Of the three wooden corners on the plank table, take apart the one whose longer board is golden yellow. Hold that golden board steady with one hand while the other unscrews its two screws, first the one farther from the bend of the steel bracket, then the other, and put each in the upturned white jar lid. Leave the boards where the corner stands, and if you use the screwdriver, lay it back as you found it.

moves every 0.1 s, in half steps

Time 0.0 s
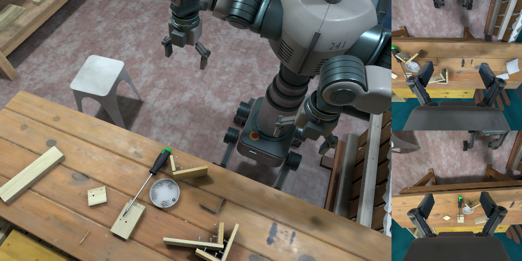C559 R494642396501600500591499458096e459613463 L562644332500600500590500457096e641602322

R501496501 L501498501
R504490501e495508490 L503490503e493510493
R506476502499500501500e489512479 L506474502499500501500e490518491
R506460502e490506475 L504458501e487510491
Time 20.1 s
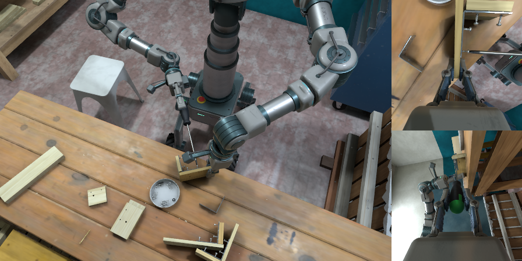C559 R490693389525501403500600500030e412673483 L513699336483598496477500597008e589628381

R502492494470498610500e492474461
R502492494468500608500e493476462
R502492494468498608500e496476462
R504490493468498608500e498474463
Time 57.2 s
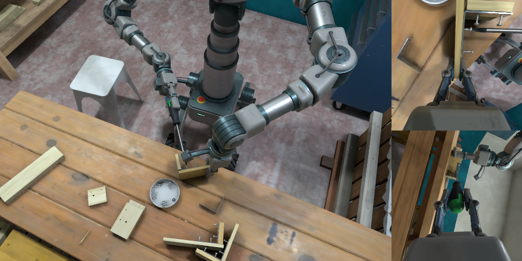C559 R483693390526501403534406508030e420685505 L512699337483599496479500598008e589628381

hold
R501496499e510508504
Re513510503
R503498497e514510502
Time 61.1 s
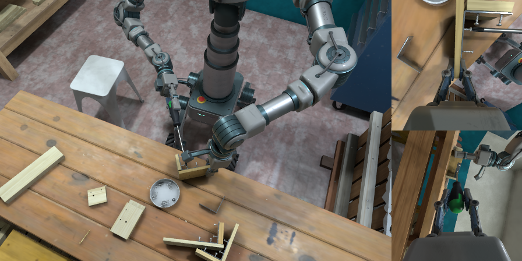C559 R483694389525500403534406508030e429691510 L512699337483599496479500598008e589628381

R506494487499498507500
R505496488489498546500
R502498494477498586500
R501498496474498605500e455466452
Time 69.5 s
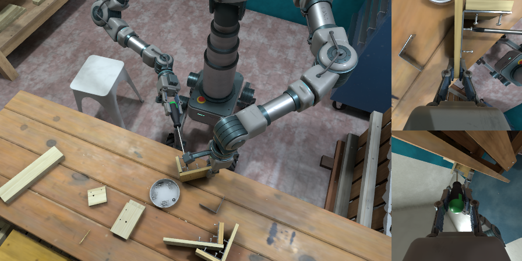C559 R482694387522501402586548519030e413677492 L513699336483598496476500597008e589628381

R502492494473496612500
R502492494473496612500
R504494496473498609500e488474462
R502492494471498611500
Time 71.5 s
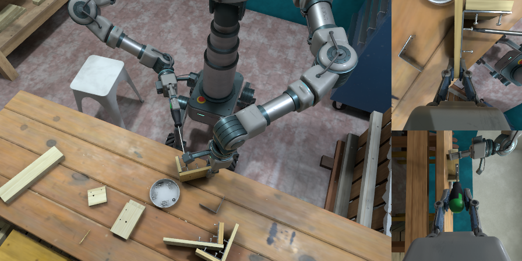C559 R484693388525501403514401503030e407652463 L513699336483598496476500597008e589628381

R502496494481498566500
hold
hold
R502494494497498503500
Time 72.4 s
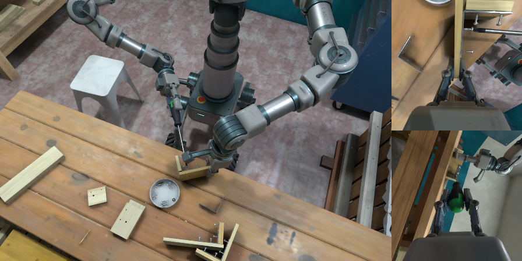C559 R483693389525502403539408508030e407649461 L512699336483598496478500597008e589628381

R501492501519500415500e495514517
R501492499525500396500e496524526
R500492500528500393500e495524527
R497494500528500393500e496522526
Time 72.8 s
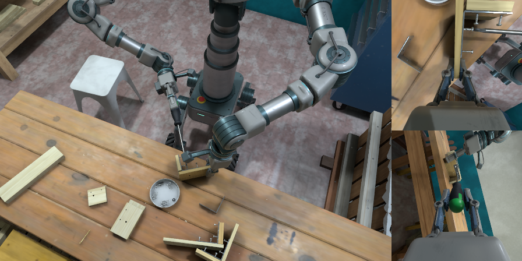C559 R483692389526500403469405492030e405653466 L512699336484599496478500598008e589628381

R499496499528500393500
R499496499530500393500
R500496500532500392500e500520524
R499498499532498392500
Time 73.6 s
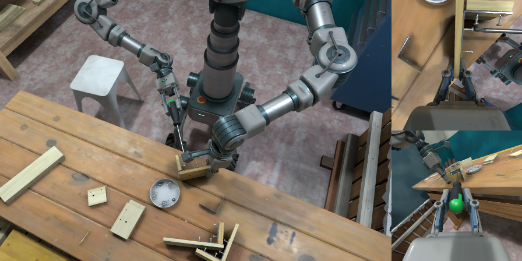C559 R482692389523498403413544478030e406664478 L513699336484599496478500598008e589628381

R503498500529496392500e504516517
R503498500529496392500
R503500500529498392500
R503500500529498392500e507516517
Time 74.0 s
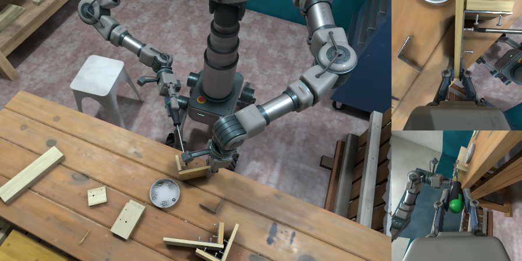C559 R481693388523499403475597493030e407668483 L513699336484599496478500598008e589628381

R504500501529498392500
R504500501529498392500
R506500500529498392500e511518518
R506500500530498393500
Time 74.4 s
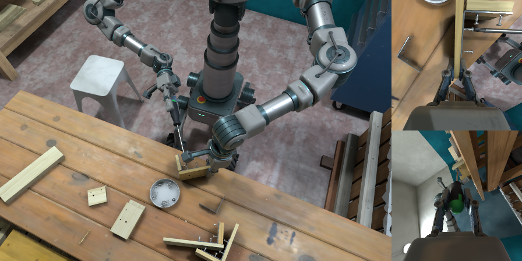C559 R482693389523499403545589510030e409672488 L512699336484599496478500598008e589628381

R507500501530498393500
R506500502529498392500e512520519
R507498501530496390500
R507498501530496393500
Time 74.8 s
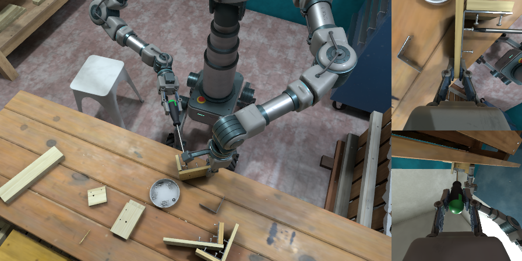C559 R482694389523500403596513523030e412677494 L513699336484599496478500598008e589628381

R509498502529496392500e518520522
R507496501529496392500
R507494501529496392500
R507492501529498392500
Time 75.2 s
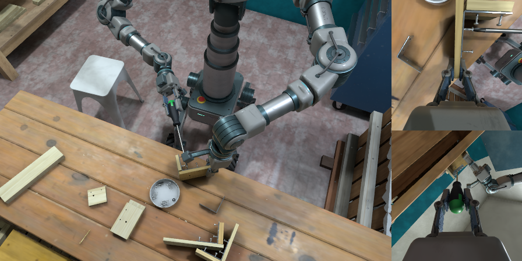C559 R483694389524502403573434517030e417682501 L513699336484599496478500598008e589628381

R506492500525498399500e551544542
R503494500515498438500e545536534
R503496500504500477500
hold
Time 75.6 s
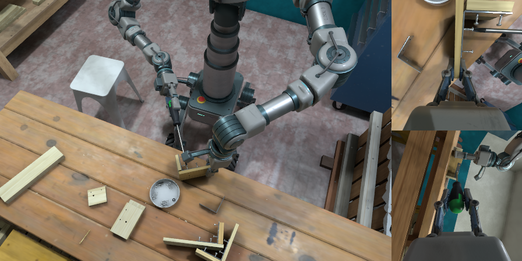C559 R483693389526501403534406508030e425689508 L512699336483599496478500598008e589628381

hold
R505496491
R506496484498500509500e510506482
R506496487489500546500e496496475
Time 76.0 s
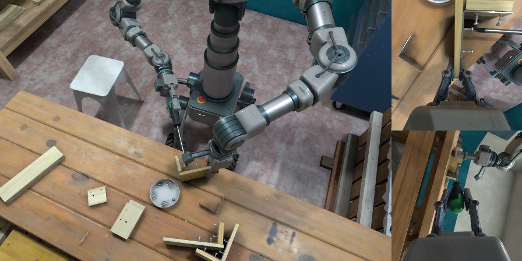C559 R483693388526501403534406508030e426689507 L513699336484599496477500597008e589628381

R504498493477500586500e472480462
R502498494472498607500e460470451
R501496493473498609500
R501496493471498611500e466466451
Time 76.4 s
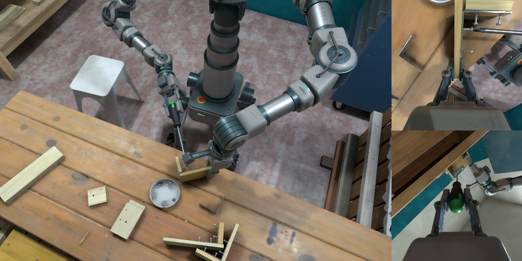C559 R483694388524502403582447520030e419684501 L513699336483598496476500597008e589628381

R502496494471496611500
R502494494471496611500
R502494494471496611500e476472458
R504492493471496611500
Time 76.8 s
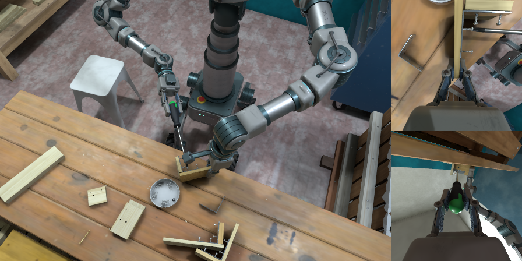C559 R482694387522501402590539520030e413678493 L513699336483598496476500597008e589628381

R504492493474496611500
R502492494473496612500e485470463
R504494496473496612500e485470463
R505492494474496611500
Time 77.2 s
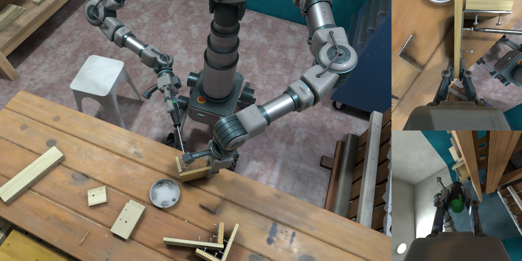C559 R482693387522500402531595507030e410673487 L513699336483599496476500597008e589628381

R505494494474498611500
R502492494471498611500e491474465
R502492494471498611500e491472462
R505490494471498611500e494474465
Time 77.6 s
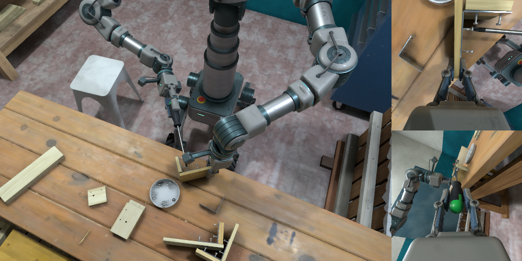C559 R482693387523500403451587488030e407668482 L513699336483598496476500597008e589628381

R505492494468498611500e497478468
R508492494468498611500e498478466
R510492495470498610500e498476466
R510490495470496610500e498476466
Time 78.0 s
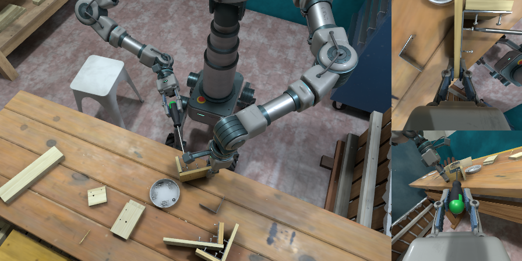C559 R482693387523499403407530478030e406663476 L513699336483598496476500597008e589628381

R510492495468494611500e498474466
R510494495468494611500e499474465
R510494495471494611500e501472466
R510496495471496611500e501472466
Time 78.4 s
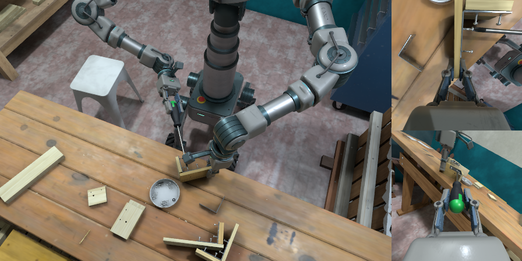C559 R483693388524499403423439482030e406659471 L513699336483598496476500597008e589628381

R510496495471496611500e502470464
R507498495473496612500e503470463
R505498494473496612500e503468463
R505498494471496611500e508468461
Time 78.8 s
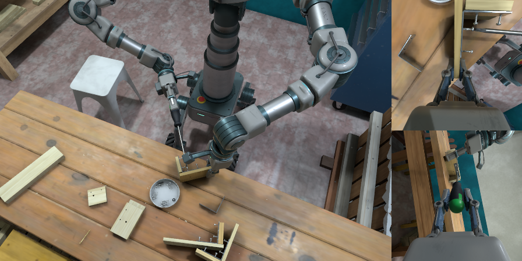C559 R483693388525500403494400498030e406653464 L513699336483599496476500597008e589628381

R505498494474498602500e512468460
R502496494483498565500e510478471
R502494494493498526500
R502494494496498507500
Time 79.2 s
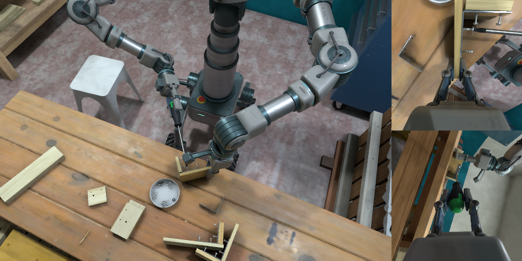C559 R484694388525502403541409509030e407649460 L513699336483598496476500597008e589628381

hold
hold
R501494501
R499492510500498494500
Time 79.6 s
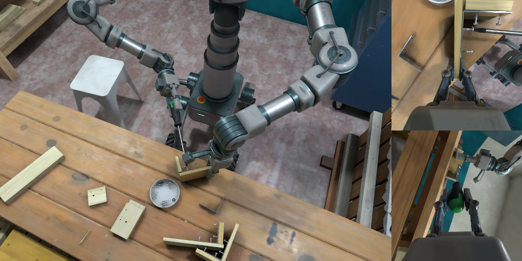C559 R484694388525502403542410509030e407649460 L513699336483598496476500597008e589628381

R501492508510498455500e496504510
R501492501519498415500e495514517
R501492499525500396500e496524526
R500492500528500393500e495524527
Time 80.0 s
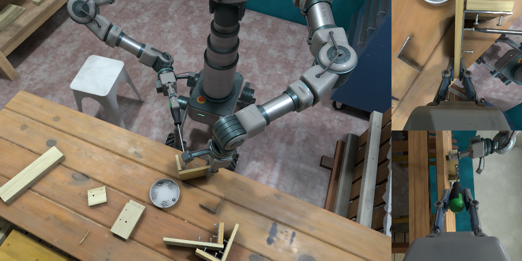C559 R483693389526500403489401497030e406652464 L512699336483599496478500598008e589628381

R497494500528500393500e496522526
R499494499529500392500
R499496499530500393500
R499498499530500393500e501520523
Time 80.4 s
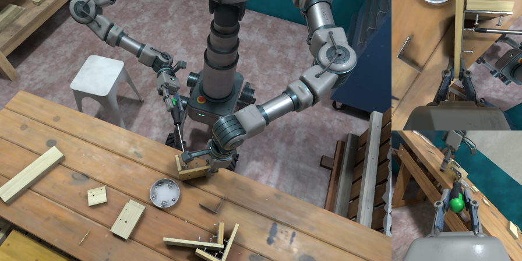C559 R483692389525498403420443481030e405658471 L512699336484599496478500598008e589628381

R499500499530498393500
R500498500532496392500
R500498500532496392500e501516520
R501498501529496392500
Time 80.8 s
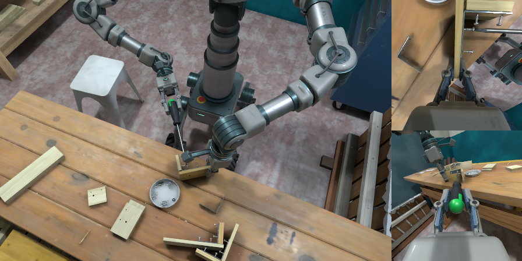C559 R482692389523498403406524477030e405662477 L513699336484599496478500598008e589628381

R503500500528496393500e504516517
R503500500529496392500
R503498500529496392500
R503498500529498392500e505516518
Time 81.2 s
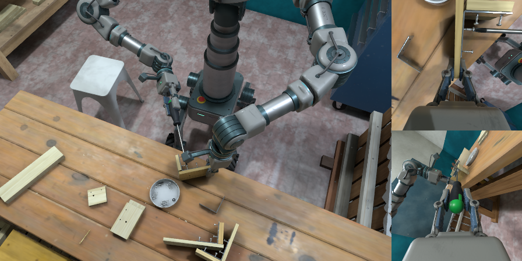C559 R481693389523499403456589489030e406667482 L513699336484599496478500598008e589628381

R503498500529498392500
R503500500529498392500
R504500501529498392500e509518516
R504500501529498392500
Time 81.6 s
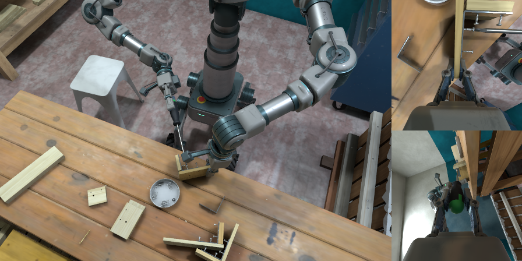C559 R481693389523499403536593508030e408671487 L512699336484599496478500598008e589628381

R506500500530498393500
R507500501530498393500e511518518
R507500501530498393500
R507500501530496393500e512518519
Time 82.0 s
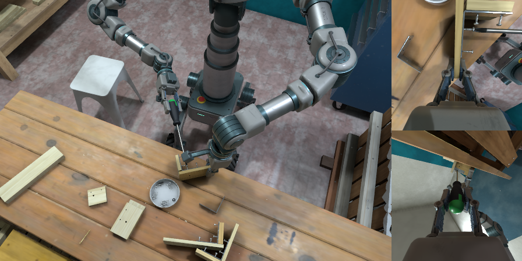C559 R482694389523500403591534521030e411676493 L513699336484599496478500598008e589628381

R507498501530496390500
R509496502530496390500e517520520
R509496502529496392500e518520522
R507494501529496392500e524524524
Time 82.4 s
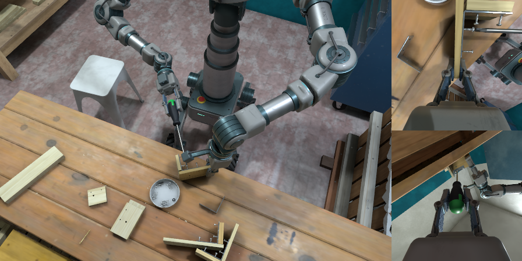C559 R482694389523501403590461521030e415680498 L513699336484599496478500598008e589628381

R507492501527498391500
R506492500525498399500e552544544
R503494500515498438500e545534534
hold
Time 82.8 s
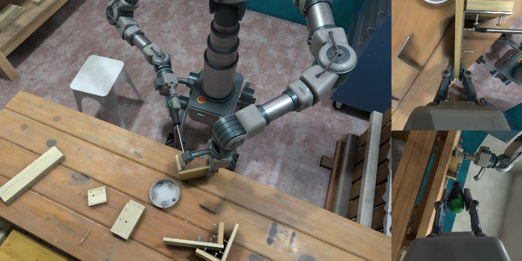C559 R483693389526501403535407508030e423687507 L512699337483599496478500598008e589628381

hold
hold
R506496490500500500500
R509496484498500506500e516512485
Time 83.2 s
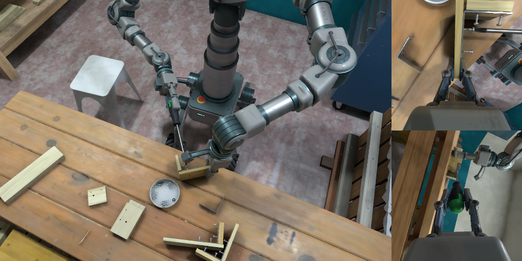C559 R483693389526501403534406508030e424688507 L512699336484599496478500598008e589628381

R506498487487500545500e501500477
R505498491477500586500
R502496491474498605500
R501496493473498609500e460466449
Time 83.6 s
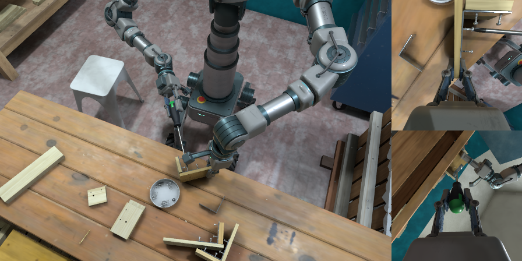C559 R483694388524501403576438518030e421685502 L513699336483598496476500597008e589628381

R502496494471498611500
R501494493471496611500
R501494493471496611500e473468455
R504494493471496611500
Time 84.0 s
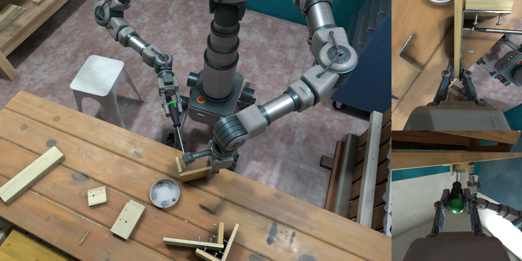C559 R482694388522501403596518522030e414679495 L513699336483598496476500597008e589628381

R504492493473496612500
R505492494473496612500e483472461
R505492494471496611500e485472460
R504492493473496612500e485472463
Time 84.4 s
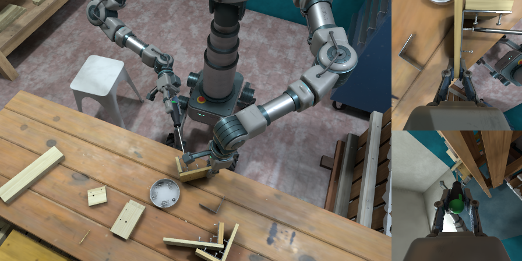C559 R482694388522500402550586511030e410674489 L513699336483599496476500597008e589628381

R504492493473496612500e488474465
R505492494471498611500e491476465
R504492496471498611500e492476466
R504492493471500611500e492476466
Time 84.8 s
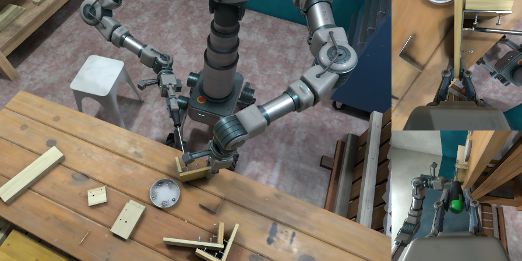C559 R482693388523499403480598495030e408669483 L513699336483598496476500597008e589628381

R505492494471500611500e495478466
R505490494471498611500e497478468
R505490494470498610500e497476468
R508492494468496611500e498476466
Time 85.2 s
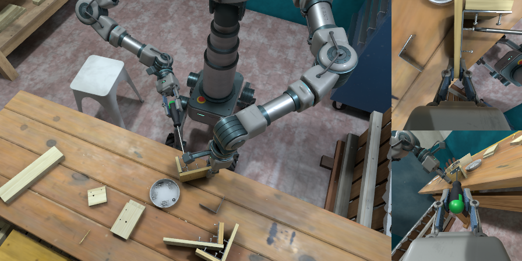C559 R482693388523500403411540479030e406664478 L513699336483598496476500597008e589628381

R510492495468496611500e499476465
R510492495470496610500e501476466
R511492494470494610500e501474466
R511494496470494610500e501472466
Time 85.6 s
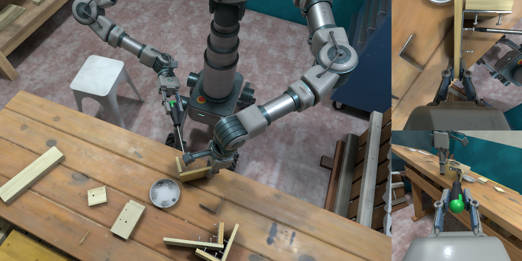C559 R483692388523499403412457479030e406659472 L513699336483598496476500597008e589628381

R511496496471494611500e502472464
R508496494473494612500e502470464
R508498494471496611500e503470463
R507498495471496611500e508470461
